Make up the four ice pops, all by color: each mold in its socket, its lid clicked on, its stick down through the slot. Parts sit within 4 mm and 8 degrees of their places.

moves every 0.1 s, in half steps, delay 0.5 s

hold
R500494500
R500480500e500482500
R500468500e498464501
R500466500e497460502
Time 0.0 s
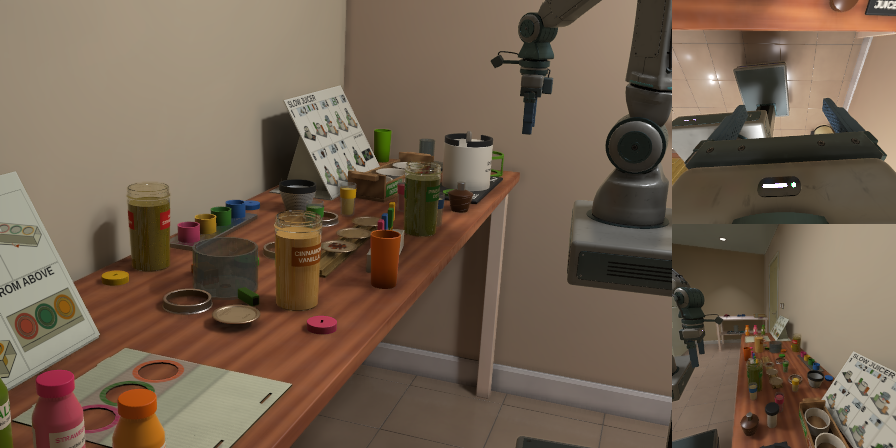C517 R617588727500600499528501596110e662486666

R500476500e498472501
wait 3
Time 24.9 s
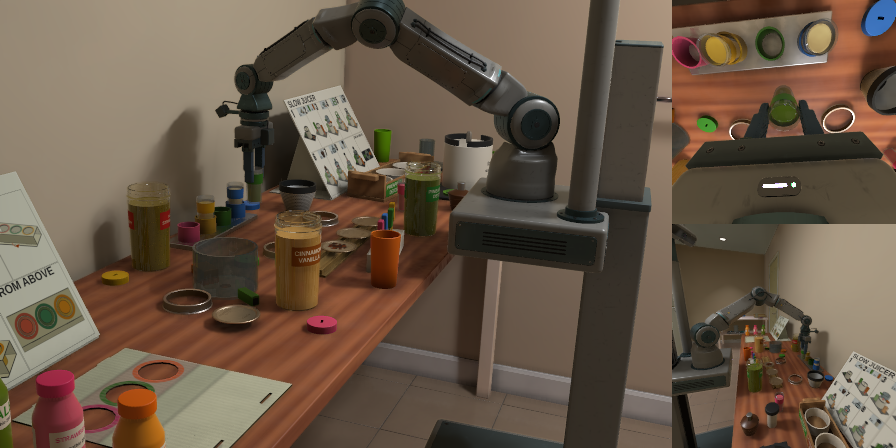C517 R456620719501600500537500593042e522526676

R499502498
hold
hold
hold
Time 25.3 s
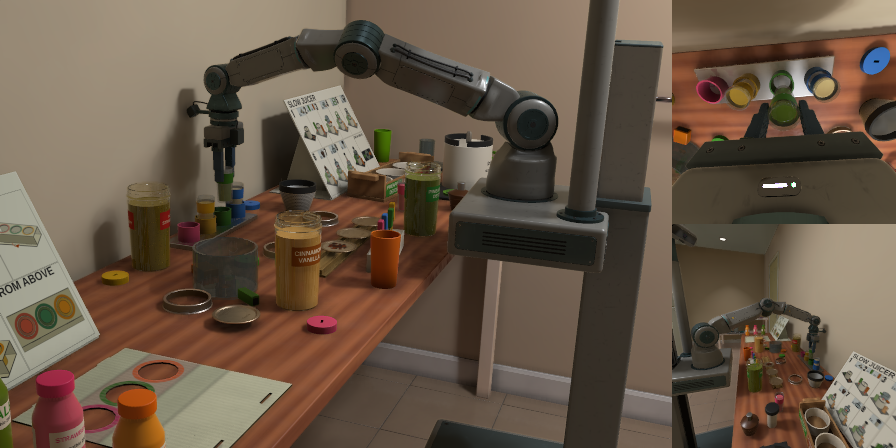C517 R437622722501600500536500593042e514542685

hold
R503510500
R502522499
R500542500
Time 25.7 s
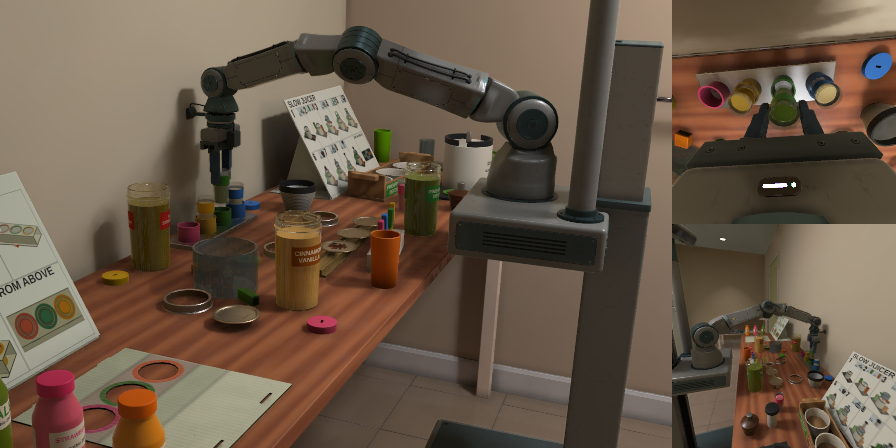C517 R436623723500600500537500593042e514543686

R500556500
R501550502e492528496
R500530500
R502514499
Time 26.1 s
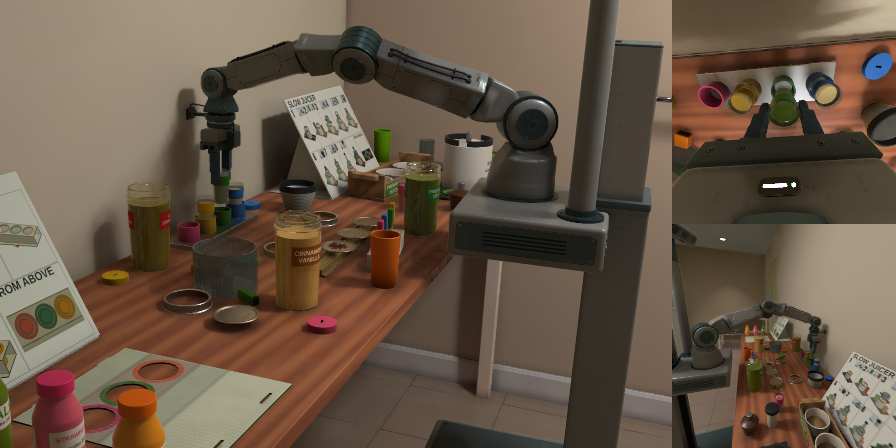C517 R436623723500600500537500593042e514543686

R500504500
hold
hold
R500504500500500500515
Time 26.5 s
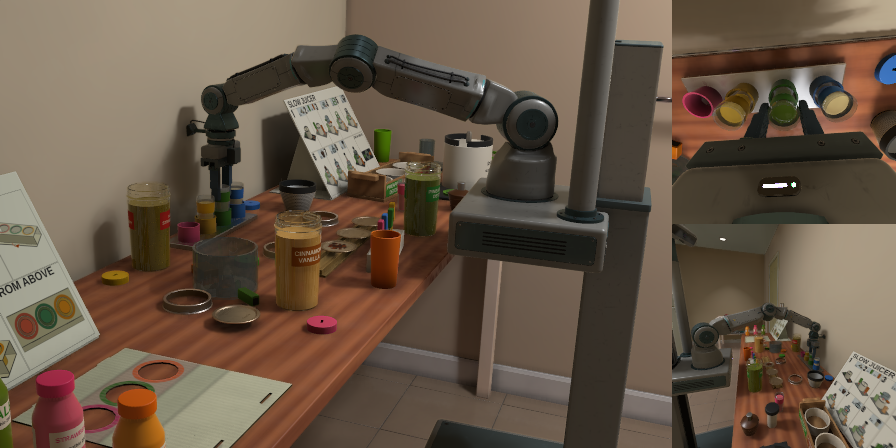C517 R436633723500600500537500593042e512548686

hold
hold
hold
R501480502
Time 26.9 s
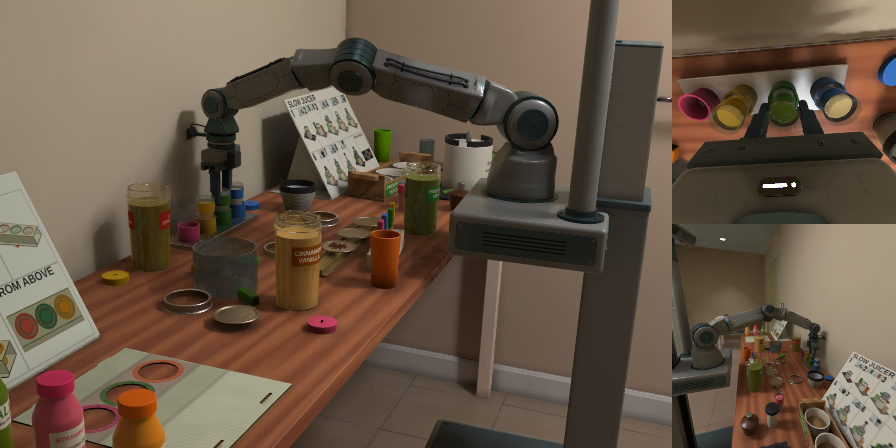C517 R436635722500600500536500593042e512549686

R500448500
R521434509500498500512
R556450526500494500500
R585474541500492500500
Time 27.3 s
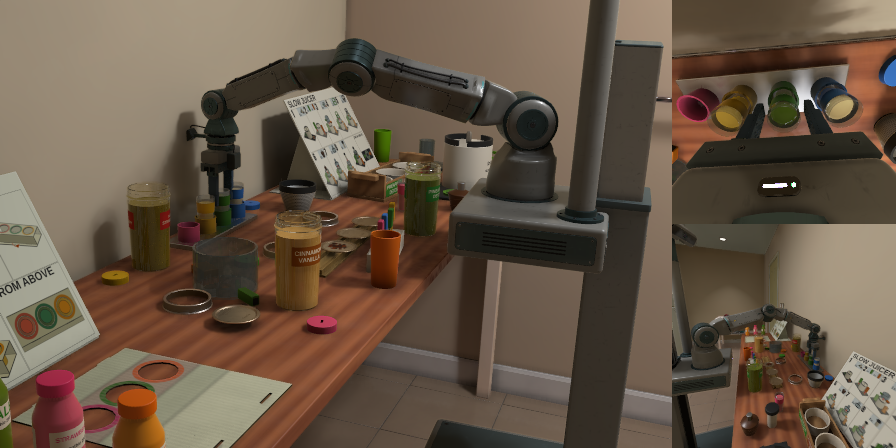C517 R436636722500600500537500593057e512550686

R598488548499492498500
R601494548499490498500e535434501
R601498548500490500500
R603498547502490499500
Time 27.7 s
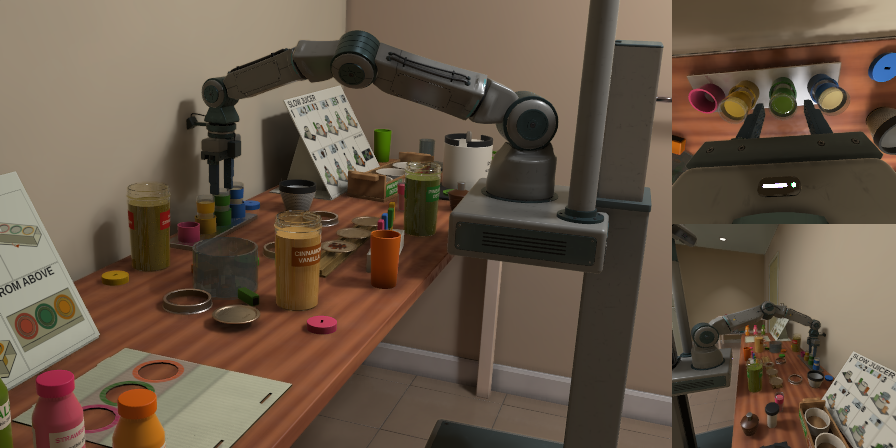C517 R438627723500600500536500593067e513544685

R604498548502492499500
R601500548502492499500
R601502548499490498500
R601502548499490498500
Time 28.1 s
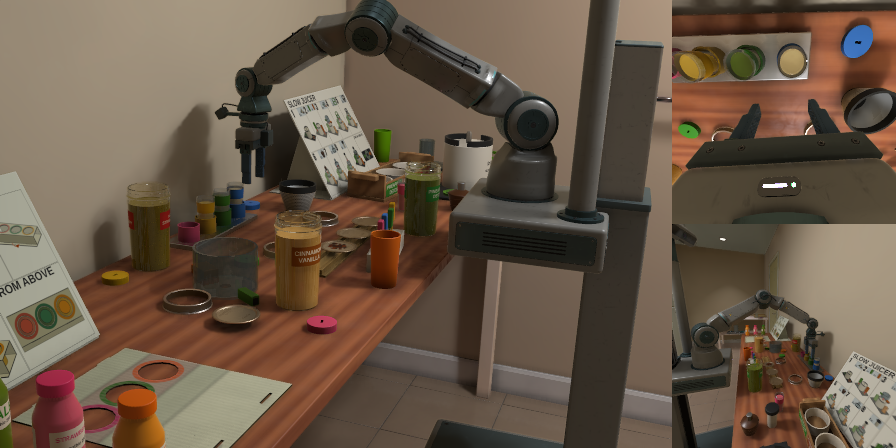C517 R457623732500600500530501595069e521527685

R602500550502492499500e535466528
R601500548502492499500e535470528
R601500548500490500500e535472536
R602500550500490500500
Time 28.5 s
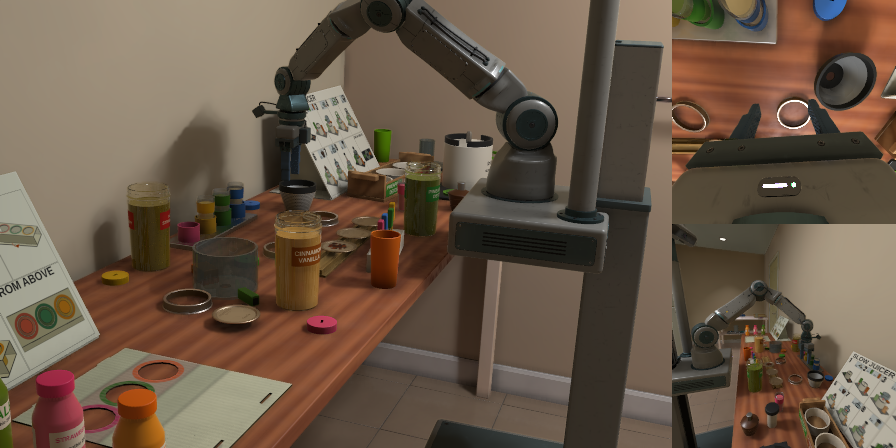C517 R479623742499600500523500597069e529515689

R604502548500490497500
R603502547500490497500
R601502548500492500500
R601506548500492500500
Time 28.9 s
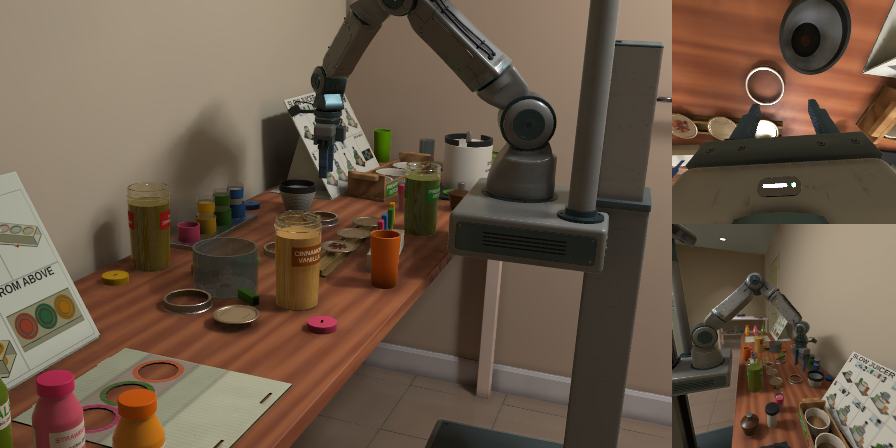C517 R501623752500600500517500599069e537508696

R601508548500492500500
R587512541500492500500
R568516531502492499500
R542516519
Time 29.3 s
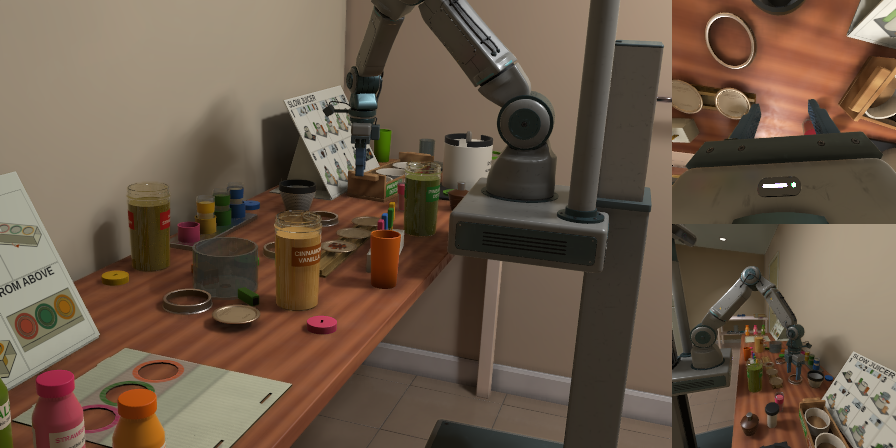C517 R523624762500600500509500600069e546503705

hold
hold
hold
R500500500
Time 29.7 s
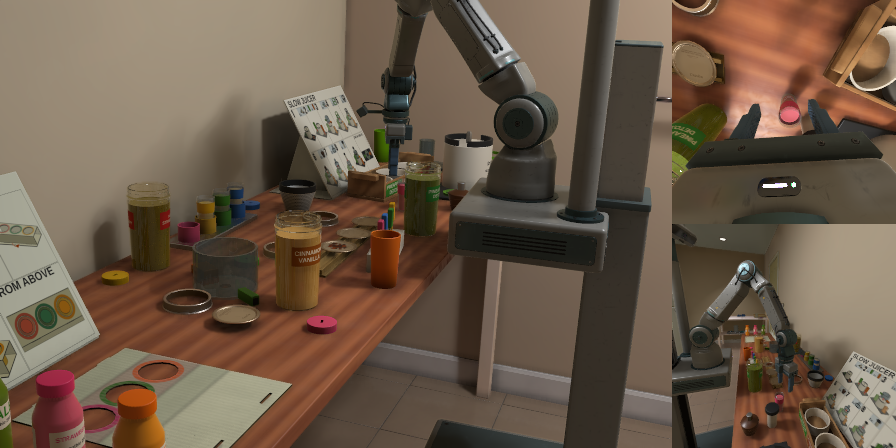C517 R544625772499600500503500600069e554500715

R502502499
R506512495
R511524488e494510508
R509544492e488520520
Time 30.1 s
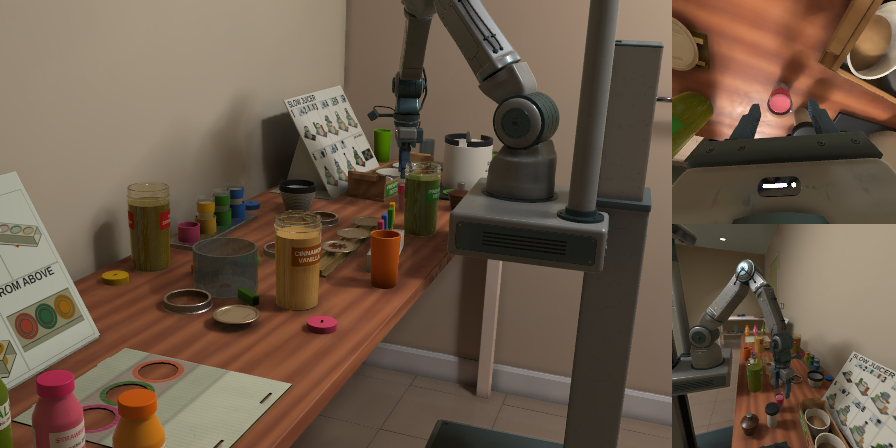C517 R549627775500600500501500600069e556501719

R503554497e487528532
R501538502e492520525
R500512500e496508508
hold
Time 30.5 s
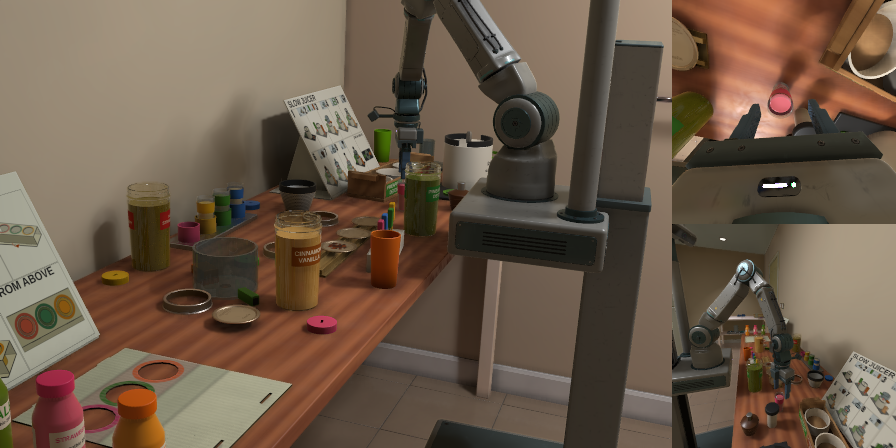C517 R550628774500600500501500600069e556501719

hold
R500500500500500500469
hold
hold
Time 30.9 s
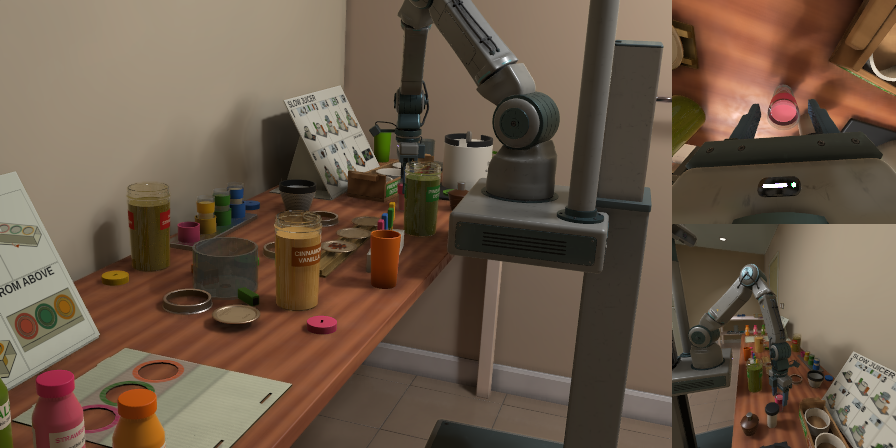C517 R551638773500600500501500600069e554506724

hold
R500496500
R490472495
R477448485500502500500
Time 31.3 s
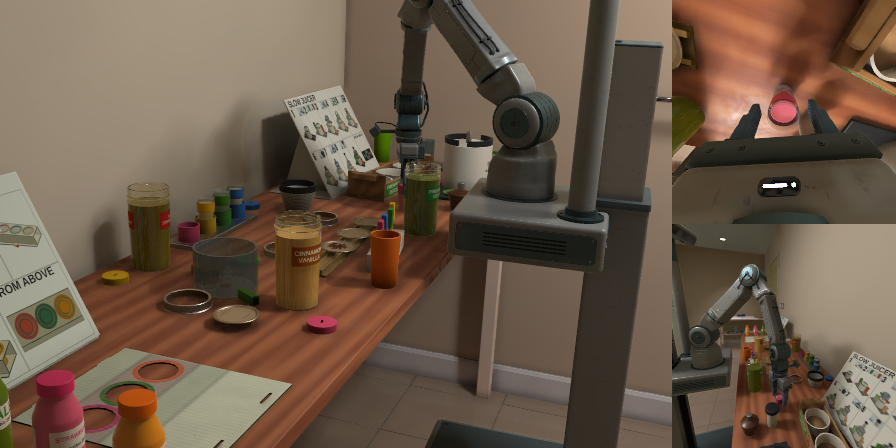C517 R551638773500600500501500600054e553506724

R450444466500506500500
R426454450500506500500
R412464443500506500500
R410470440500508500500
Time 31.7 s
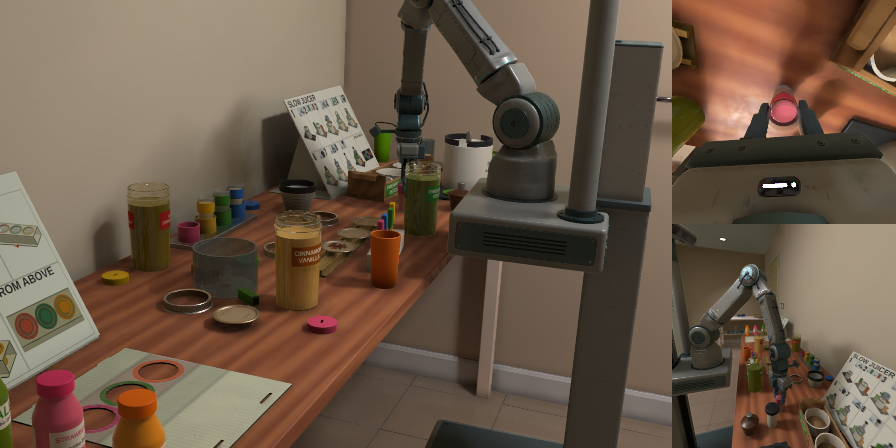C517 R551637773500600500501500600042e554506724

R409476439498508501500e473500437
R409480439498506501500
R409482439500506500500
R410482440500508500500
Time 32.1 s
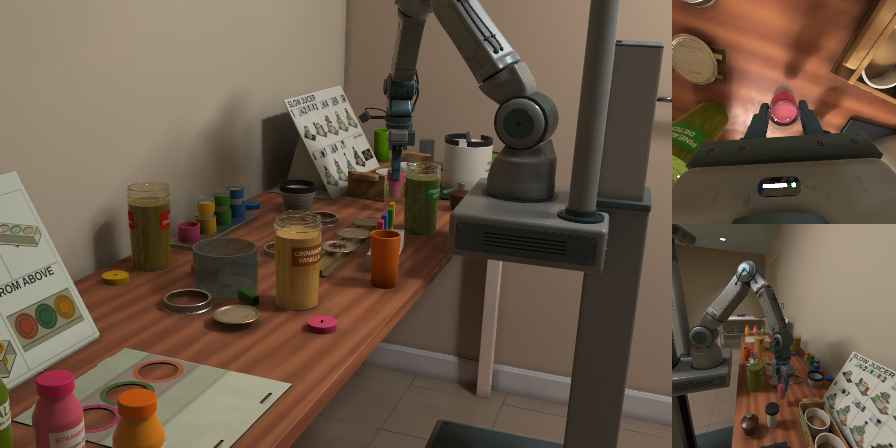C517 R541627766500600500504500600042e553500712

R409484439498506501500
R409484439498506501500
R409484439500508500500
R409482439500508500500
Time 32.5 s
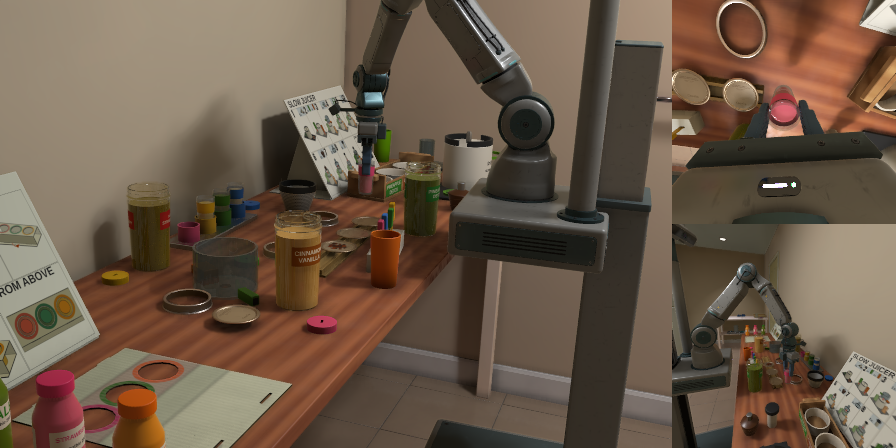C517 R522622754500600500509500600042e547500698

R409482439500506500500e472524455
R410484440498506501500e471528456
R409484439498506501500e472530464
R409482439500508500500
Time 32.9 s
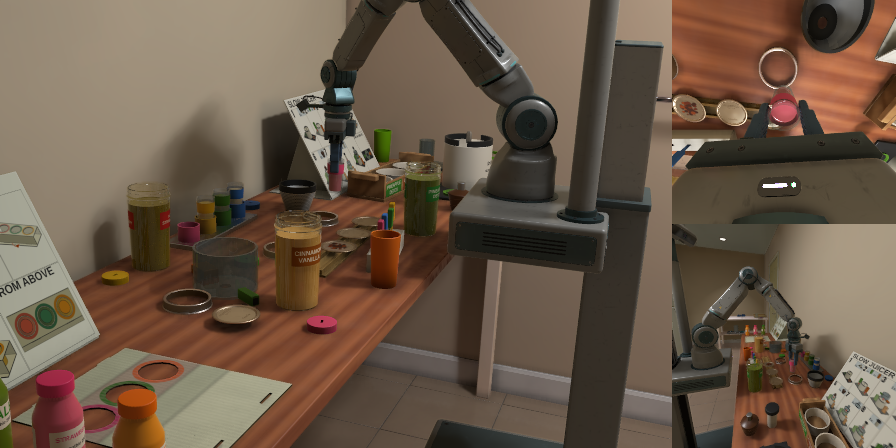C517 R502618741500600500514500599042e542502688

R409482439501508502500
R411484439501506502500
R411484439498506501500
R410484440498506501500
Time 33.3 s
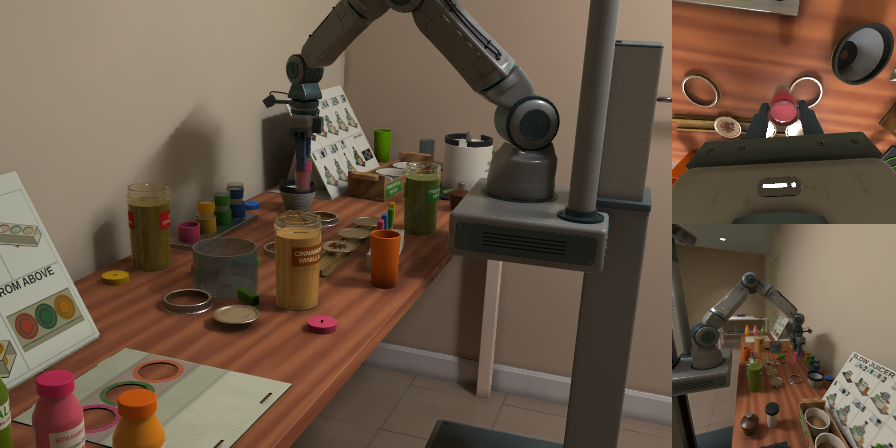C517 R485615729501600500519500598042e536507678

R409488439500508500500
R409494439500508500500
R409502439498506501500
R410512443500506503500
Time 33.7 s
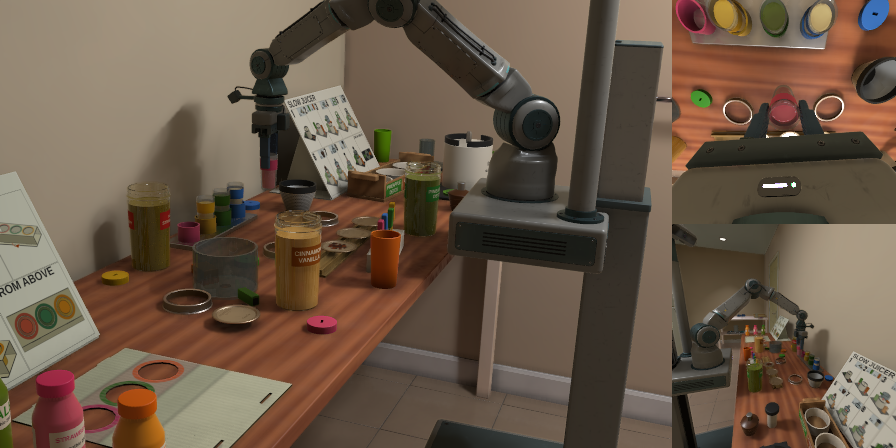C517 R463611715500600501525499597042e530514672

R419532448500506503500
R430550455498506501500
R453558469498506501500
R477556485
